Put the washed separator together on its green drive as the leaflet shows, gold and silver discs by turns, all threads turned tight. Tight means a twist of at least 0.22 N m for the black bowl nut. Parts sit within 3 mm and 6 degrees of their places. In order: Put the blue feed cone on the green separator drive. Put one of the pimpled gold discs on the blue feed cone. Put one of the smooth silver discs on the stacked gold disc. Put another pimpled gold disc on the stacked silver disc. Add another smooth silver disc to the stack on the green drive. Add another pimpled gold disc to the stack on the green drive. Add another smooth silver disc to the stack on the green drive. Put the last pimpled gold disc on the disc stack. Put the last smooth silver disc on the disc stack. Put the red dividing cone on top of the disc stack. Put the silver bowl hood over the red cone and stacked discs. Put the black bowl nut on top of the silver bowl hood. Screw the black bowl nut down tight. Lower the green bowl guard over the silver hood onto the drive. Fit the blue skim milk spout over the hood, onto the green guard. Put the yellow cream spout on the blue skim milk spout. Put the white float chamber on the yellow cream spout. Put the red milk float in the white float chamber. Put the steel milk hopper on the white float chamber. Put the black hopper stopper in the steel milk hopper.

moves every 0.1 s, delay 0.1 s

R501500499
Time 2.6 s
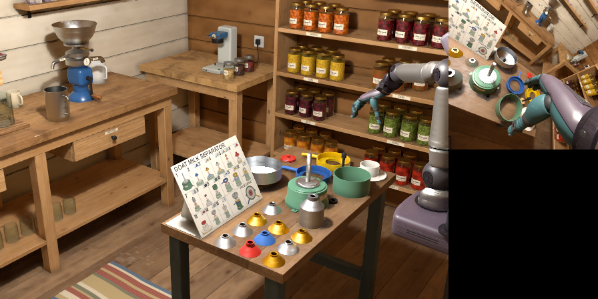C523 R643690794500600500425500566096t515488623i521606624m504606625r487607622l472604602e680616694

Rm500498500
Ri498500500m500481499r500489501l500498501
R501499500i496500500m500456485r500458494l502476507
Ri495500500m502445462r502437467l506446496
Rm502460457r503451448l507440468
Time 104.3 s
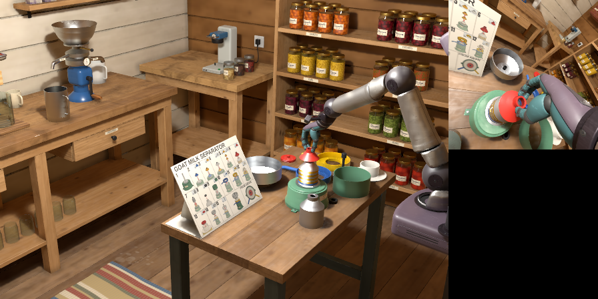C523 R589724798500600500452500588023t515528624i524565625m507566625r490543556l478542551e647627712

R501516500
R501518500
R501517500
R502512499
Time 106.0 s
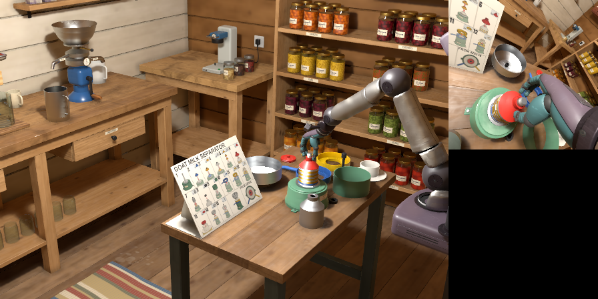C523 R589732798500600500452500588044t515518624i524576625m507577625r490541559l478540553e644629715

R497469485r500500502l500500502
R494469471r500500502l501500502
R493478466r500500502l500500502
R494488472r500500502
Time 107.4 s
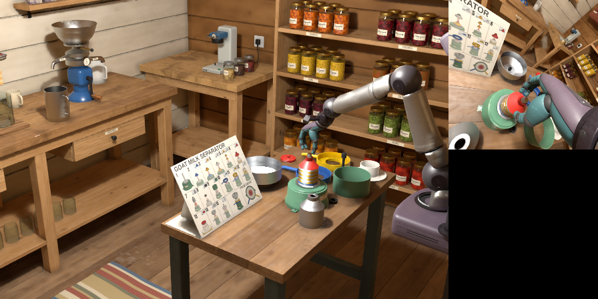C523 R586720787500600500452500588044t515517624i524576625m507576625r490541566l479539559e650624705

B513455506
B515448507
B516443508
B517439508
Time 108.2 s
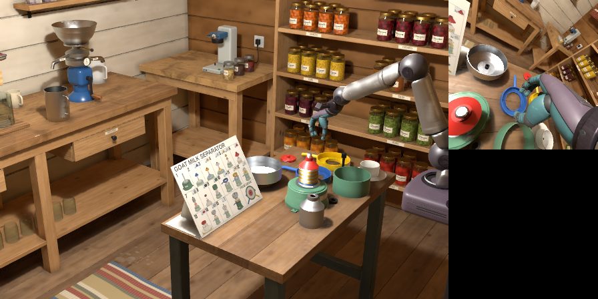C523 R602720827500600500448500586044t515517624i524576625m507576625r490541566l479539559e669624746

B515446507
B513453506
B511461505
B508471504
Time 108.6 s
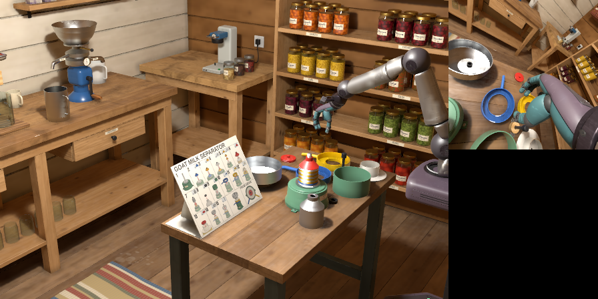C523 R610720847500600500446500584044t515517624i524576625m507576625r490541566l479539559e679623768

B505481503
B502491501
hold
hold
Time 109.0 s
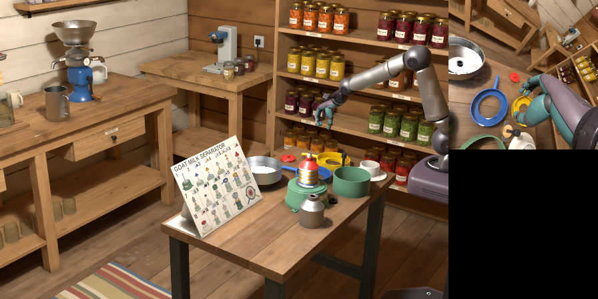C523 R613720855500600500446500584044t515517624i524576625m507576625r490541566l479539559e682623777

hold
hold
hold
hold
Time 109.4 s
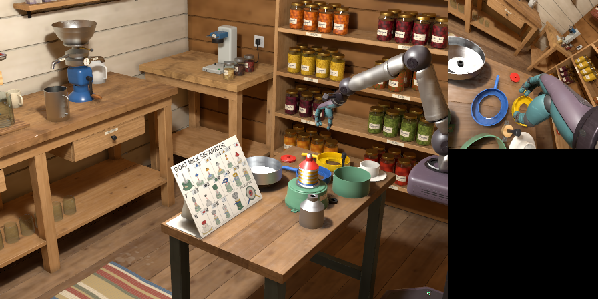C523 R613720854500600500446500584044t515517624i524576625m507576625r490541566l479539559e682624776

hold
R498499487500498500500t500496500i500504500m500504500
R494500473500496500500t500495500i500505500m500505500
R489500454500492500500
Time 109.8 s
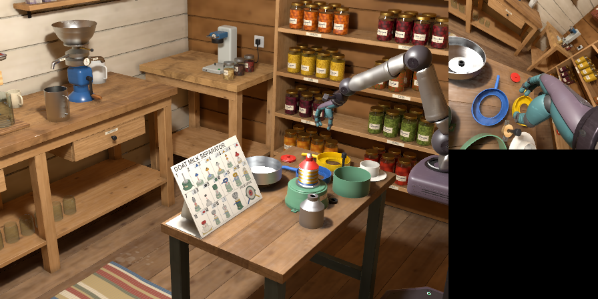C523 R612720852500600500445500583048t515515624i524579625m507579625r490541566l479539559e682623776

R487500441500489500500
R484500432500486500500
R484500429500485500500
R483500429500483500500
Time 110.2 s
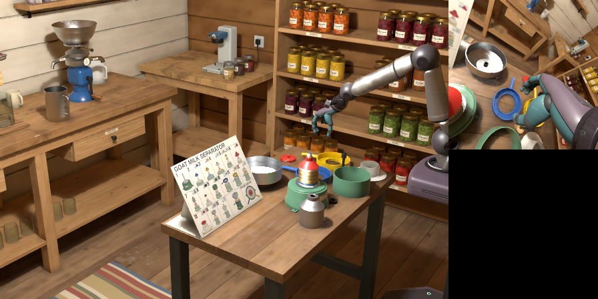C523 R607720831500600500433500575054t514512624i524581625m507581625r490541566l479539559e686621769

R484500430500482500500
R484501430499481500500
R484500430499481500500
R484500430499481500500
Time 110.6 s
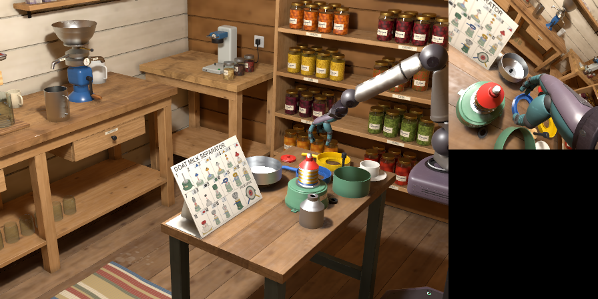C523 R600720805500600500418500558054t514512624i524581625m507581625r490541566l479539559e691619763

R484500429500481500500
R484500429500481501500
R484502430499481501500
R484509432499482500500
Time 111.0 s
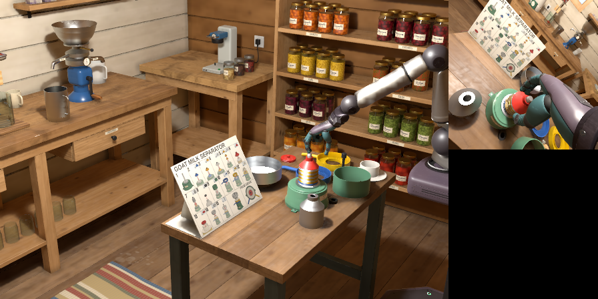C523 R594721779500600501407500537054t514512624i524581625m507581625r490541566l479539559e693619760

R485520437499483500500
R488537448500483500500
R492551462500485501500
R497557480499487500500
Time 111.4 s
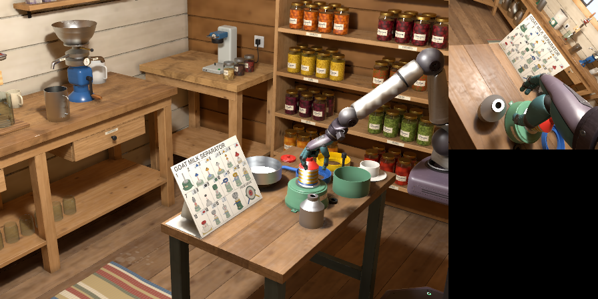C523 R588730758500600501401500515054t515512624i524581625m507581625r490541566l479539559e686621756

R500555492499490500500
R501544499499493500500
R502531501
R501516501500499501500
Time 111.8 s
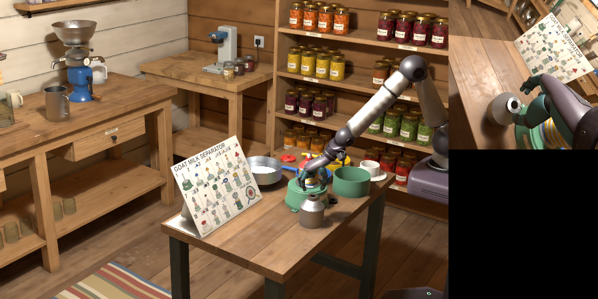C523 R587748754501600500400501503054t515512624i524581625m507581625r490541566l479539559e672628757

hold
hold
hold
R501505501
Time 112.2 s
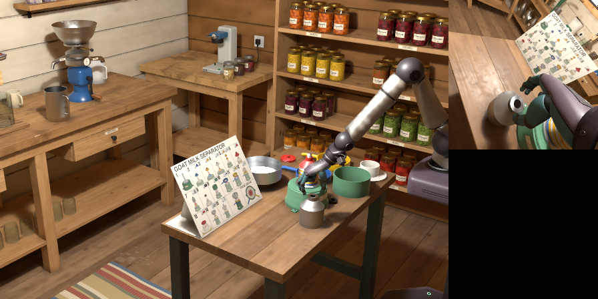C523 R587751754500600500400500503054t515512624i524581625m507581625r490541566l479539559e669630756

R501511500
R502514500
R502513500
R502508500
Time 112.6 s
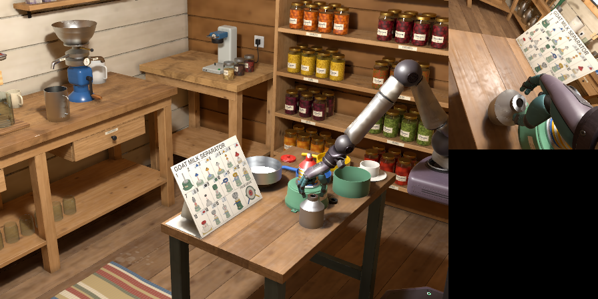C523 R587755754500600500400500503054t515512624i524581625m507581625r490541566l479539559e667632755

hold
R501500500
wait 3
Rt500507500i500494500m500494500
Rt500513500i500488500m500488500
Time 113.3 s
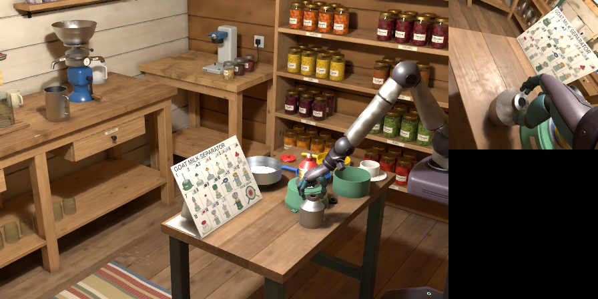C523 R587757754500600500400500503054t515512624i524581625m507581625r490541566l479539559e666633754

Ri500488500m500488500
Rt501506499i499498500m499498499
Rt502515497i499496499m499496498r500500498l500500498
Rt503525493i498491497m499491496r500500497l501500497
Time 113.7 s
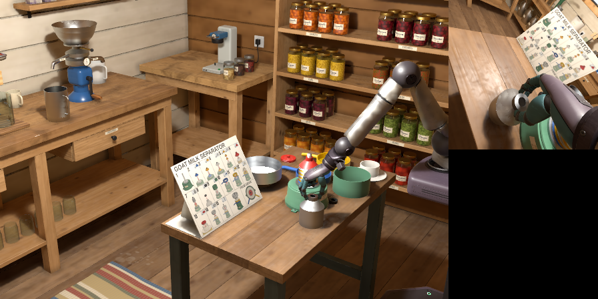C523 R587757754500600500400500503037t514520625i524572626m507572626r490541566l479539559e666633754

R501497500t502525493i499488497m500489496
R501486500t502526492i498484496m500485495r500500497l501501497
R501471500r500500497
R501452501500502500500l500500498
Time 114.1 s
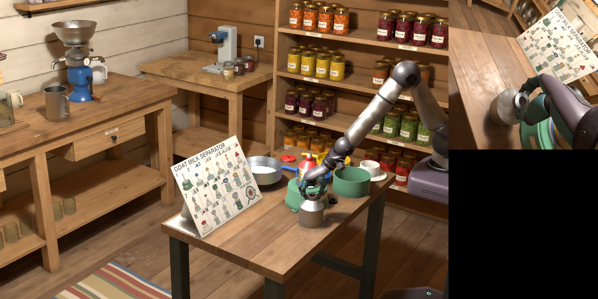C523 R587756754500600500400500503034t515524624i524573625m506573625r490541562l479539556e666632754

R502438500500504500500t501527492i499486497m500487496r500500497l500500498
R501429501500506500500
R502426502500507500500r500501497l500501498
R501427508500508500500
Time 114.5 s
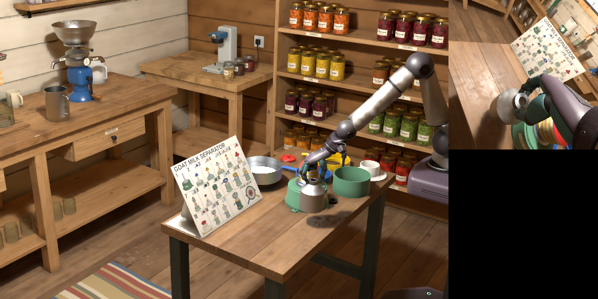C523 R587736754500600500400500507034t514523624i524572625m506572625r490540559l479540553e680624757

R502429516500508500500
R502434527500509500500r499501499l500501499
R503439537500509500500
R503445547500509500500
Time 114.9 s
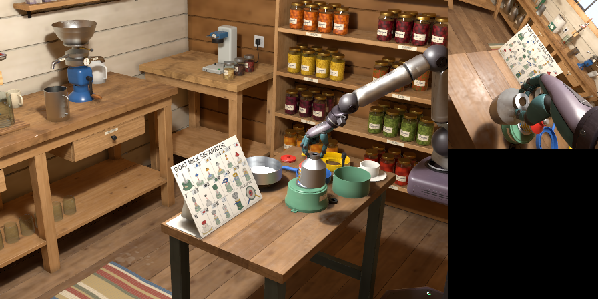C523 R587711759500600500402500518034t514523624i525571625m506572625r490541557l479541552e694618760

R503451554500509500500t503527492r500501499
R503458559500508500500
R503467561500508500500
R503485559500507500500
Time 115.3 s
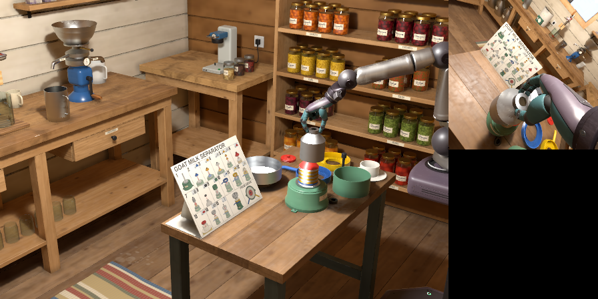C523 R588692778500600500404500529034t514523624i525571625m506572625r490543556l478541551e700617763

R503504552500506500500
R503517535
R502520518501502500500
R502514505
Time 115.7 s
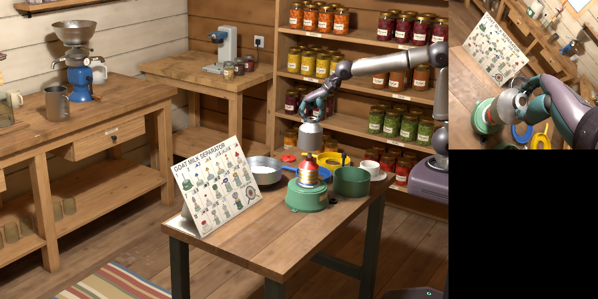C523 R588691796500600499407500536034t514523624i525571625m506572625r490543556l478541551e698617766

hold
R502501500
hold
hold
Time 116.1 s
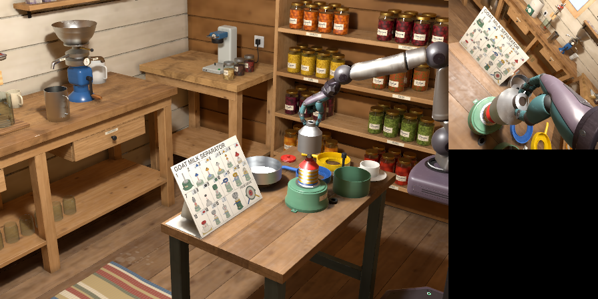C523 R589695798500600500407500536034t514523624i525571625m506572625r490543556l478541551e697618766

hold
hold
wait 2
R503510499
R503522498
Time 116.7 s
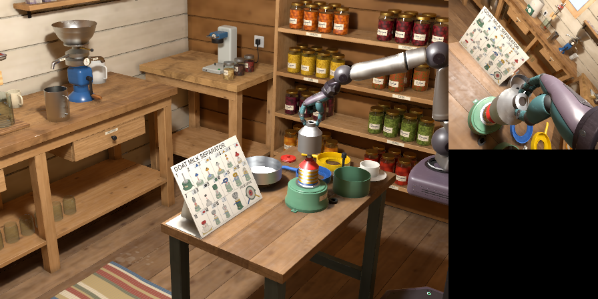C523 R589695798500600500407500536034t514523624i525571625m506572625r490543556l478541551e697618766

R503536498
R502542499
R502546500
R502545501t504527492i497486497
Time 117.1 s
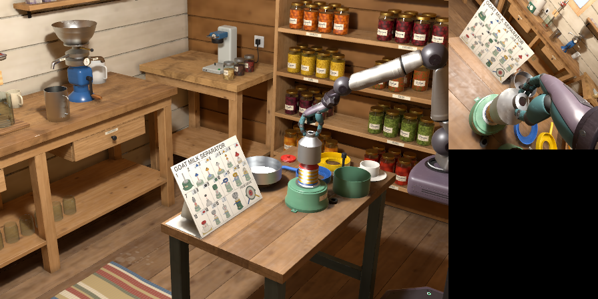C523 R589709797500600500407500536034t514523624i525571625m506572625r490543556l478541551e693619766

R502539501
R503532501
R502523500
R502518500
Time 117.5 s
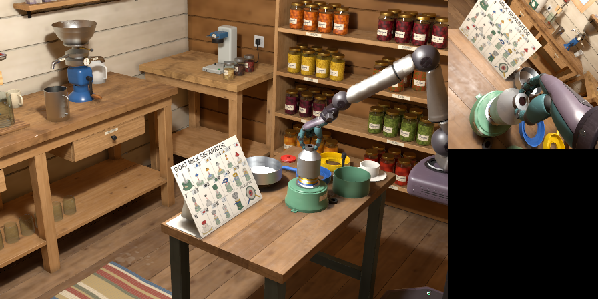C523 R589723797500600500407500536034t515523624i524572625m506572625r490543556l478541551e686621767

R501515500
R502514500
R502514500
R501511500
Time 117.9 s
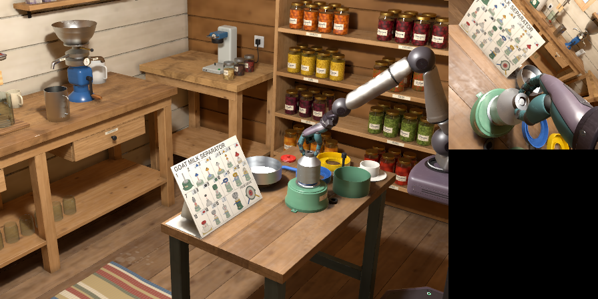C523 R589729797500600500407500536034t515523624i524572625m506572625r490543556l478541551e682623768

R501507500
R501503500
hold
hold
